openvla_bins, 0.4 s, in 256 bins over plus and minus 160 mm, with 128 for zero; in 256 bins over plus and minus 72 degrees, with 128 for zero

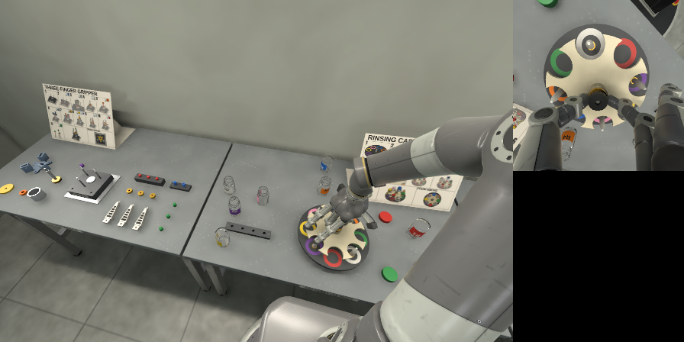R 296 188 807, -2 67 74, -93 25 -26, 28, tips 0 -28 176, 30 111 168, 0 23 178, -30 115 165. Base. Camera 855, 0 -66 -75

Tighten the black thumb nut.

128 128 128 128 181 187 22 128 128 128 128 124 130 128 128 128 128 123 131 128 128 128
